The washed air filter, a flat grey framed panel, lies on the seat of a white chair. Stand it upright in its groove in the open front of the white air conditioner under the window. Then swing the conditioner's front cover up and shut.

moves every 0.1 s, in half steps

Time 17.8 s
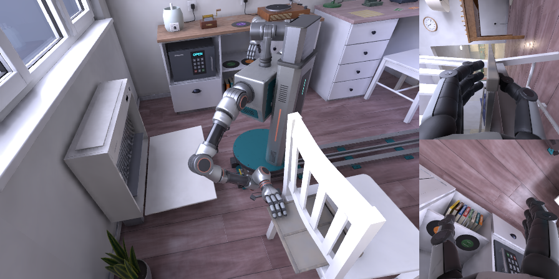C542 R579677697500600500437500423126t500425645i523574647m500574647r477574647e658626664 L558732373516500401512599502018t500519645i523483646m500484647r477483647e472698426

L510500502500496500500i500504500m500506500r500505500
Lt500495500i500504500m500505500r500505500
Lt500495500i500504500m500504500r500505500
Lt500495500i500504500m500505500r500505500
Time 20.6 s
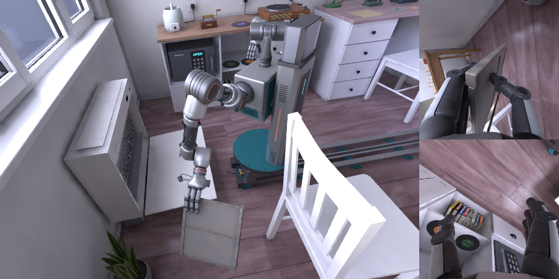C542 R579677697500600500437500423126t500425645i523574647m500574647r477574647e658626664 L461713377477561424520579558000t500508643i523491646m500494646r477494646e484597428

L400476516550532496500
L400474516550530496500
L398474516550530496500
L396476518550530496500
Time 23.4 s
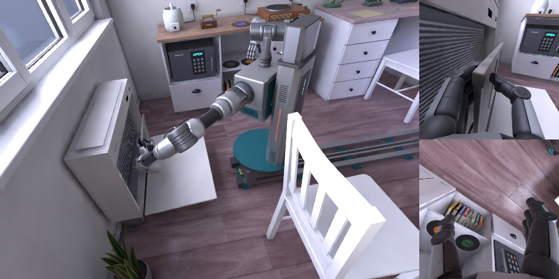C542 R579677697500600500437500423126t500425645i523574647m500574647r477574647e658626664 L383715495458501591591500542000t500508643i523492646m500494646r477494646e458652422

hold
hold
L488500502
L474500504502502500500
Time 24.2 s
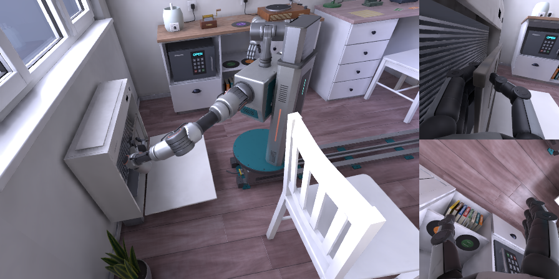C542 R579677697500600500437500423126t500425645i523574647m500574647r477574647e658626664 L368715498461499592592497539000t500508643i523492646m500495646r477494646e454661427

L440502506502500498500
L448502502
L452502496
L458502494
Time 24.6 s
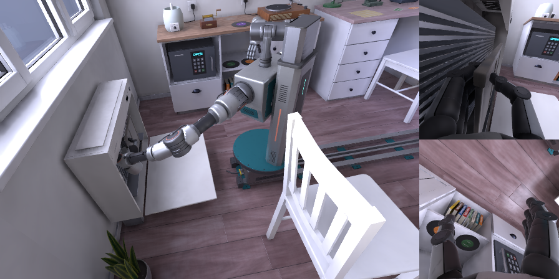C542 R579677697500600500437500423126t500425645i523574647m500574647r477574647e658626664 L356716498462499592592496538000t500508643i523492646m500495646r477494646e449670434

L470502496
L480500498500500500500e486504520
L490500498
hold
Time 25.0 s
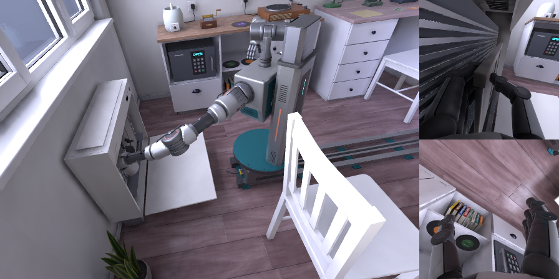C542 R579677697500600500437500423126t500425645i523574647m500574647r477574647e658626664 L353716498462499592592496538000t500508643i523492646m500495646r477494646e446672438

hold
hold
L500500500
L500502500500498500500t500479489r500517491
L500506500
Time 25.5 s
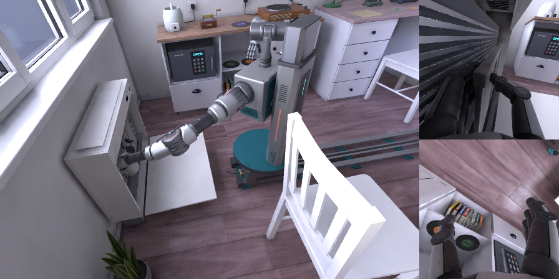C542 R579677697500600500437500423126t500425645i523574647m500574647r477574647e658626664 L353716498461499592592496539000t500508644i523492646m500495646r477494646e446672438

L500508500500498500500
L500508500
L500508500502498500500
L500510500
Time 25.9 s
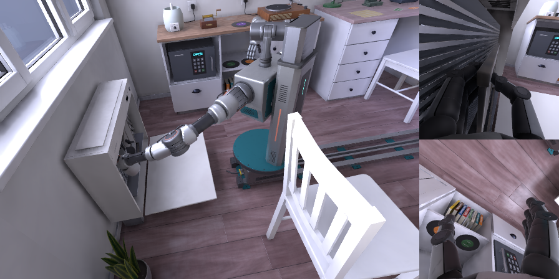C542 R579677697500600500437500423126t500425645i523574647m500574647r477574647e658626664 L353718498460499592592496540000t500508644i523492646m500495646r477494646e446673438

L500510500
L500510500
L500512500
L500500500
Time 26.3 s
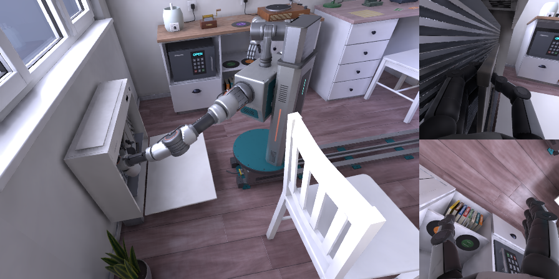C542 R579677697500600500437500423126t500425645i523574647m500574647r477574647e658626664 L352719498460498591591496540000t500508644i523492646m500495646r477494646e446674439

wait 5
Lt500489495i500507497m500507497r500508496
Lt500499500i500501500m500501500r500501500
Lt500501500i500499500m500499500r500499500
Lt500501500i500498500m500498500r500499500
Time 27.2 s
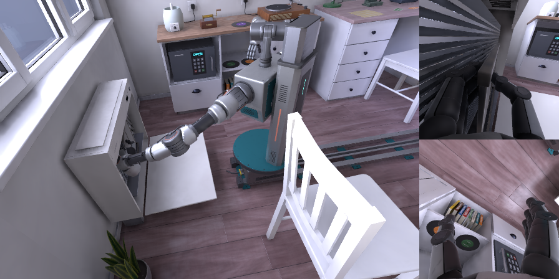C542 R579677697500600500437500423126t500425645i523574647m500574647r477574647e658626664 L353719498460499592591496540000t500510645i523491647m500494647r477493647e446673439

L500500500498500500500t500502499i500498499m500498499r500498499
Lt500503499i500497499m500497499r500498499
Lt500510500i500491500m500490500r500489500
Lt500510501m500490501
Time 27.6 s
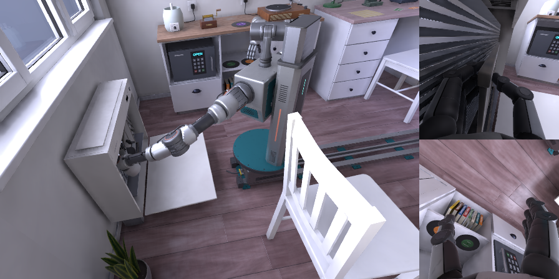C542 R579677697500600500437500423126t500425645i523574647m500574647r477574647e658626664 L353719498460500592591496540003t500512644i523488646m500491646r477491646e446673439

Li500494501m500491501
Lt500504500
Lt500501500
hold
L500500498t500502500i500498500m500498500r500498500
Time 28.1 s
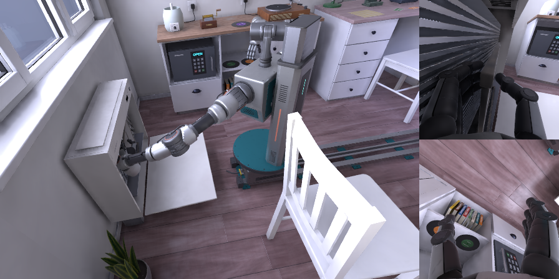C542 R579677697500600500437500423126t500425645i523574647m500574647r477574647e658626664 L353719498460500592591496540022t500521645i523481647m500481647r477481647e446673439

L500500494498500502500
L504500484496494504500
L508500470496486504500
L512498460498478504500t500503500i500497500m500497500r500497500
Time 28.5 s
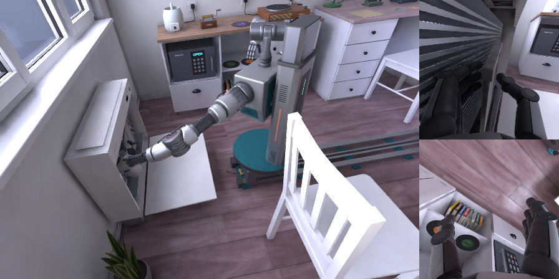C542 R579677697500600500437500423126t500425645i523574647m500574647r477574647e658626664 L353719494455501589589499545025t500522645i523479647m500480647r477480647e448671435

L512500454500474502500
L514500448500474500500i500498500m500498500r500498500
L514500442500474500500
L524498440500474500500
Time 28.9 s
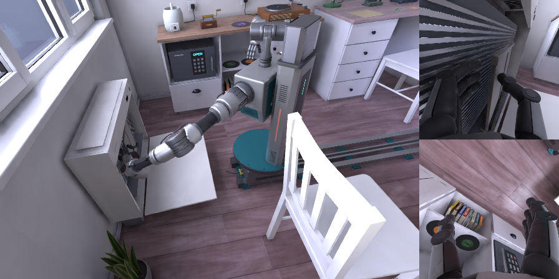C542 R579677697500600500437500423126t500425645i523574647m500574647r477574647e658626664 L356719482438501578578500562030t500525645i523477647m500477647r477477647e454663428

L538500442500476500500
L552500442500480500500
L566498444502484500500
L564498450502486502500
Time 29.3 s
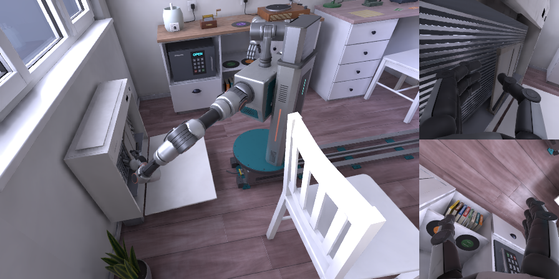C542 R579677697500600500437500423126t500425645i523574647m500574647r477574647e658626664 L367719469426501567567500574030t500525645i523477647m500477647r477477647e459651422

L550500462500490502500
L530502478500494500500
L512500492
hold
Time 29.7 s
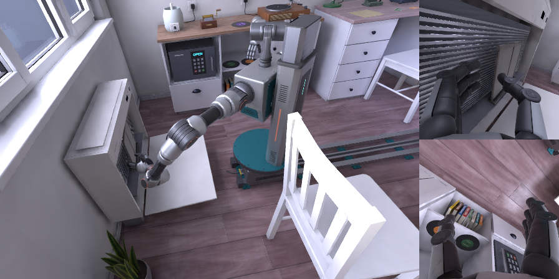C542 R579677697500600500437500423126t500425645i523574647m500574647r477574647e658626664 L374719463422501563563501578030t500525645i523477647m500477647r477477647e461646421

hold
hold
hold
L518508496
L540518490498502498500
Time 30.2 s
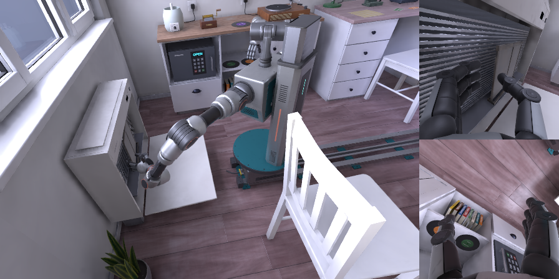C542 R579677697500600500437500423126t500425645i523574647m500574647r477574647e658626664 L375719463422501563563500578030t500525645i523477647m500477647r477477647e461646421

L570530480496502494500
L594540474494502492500
L606546470494502492500
L612550472494502492500
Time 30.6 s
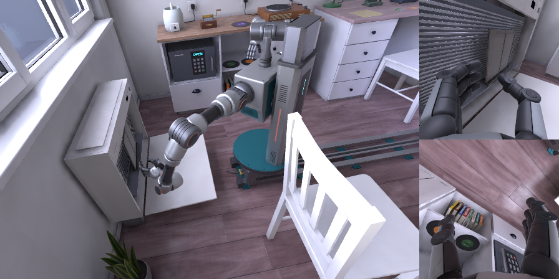C542 R579677697500600500437500423126t500425645i523574647m500574647r477574647e658626664 L394728457423508564564500577030t500525645i523477647m500477647r477477647e462643420

L614550470494502492500
L614550470494504492500
L614550470494504492500
L614552470492504492500
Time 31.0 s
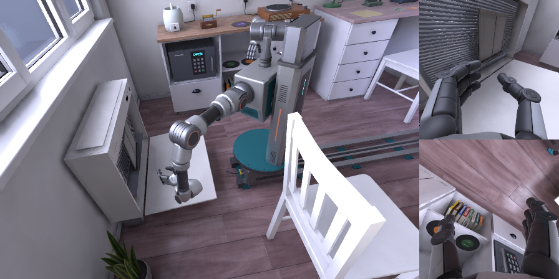C542 R579677697500600500437500423126t500425645i523574647m500574647r477574647e658626664 L416737451425515564565500576030t500525645i523477647m500477647r477477647e462647420

L614552470492504492500
L614550470494502492500
L614550470494502492500
L614550470494502492500
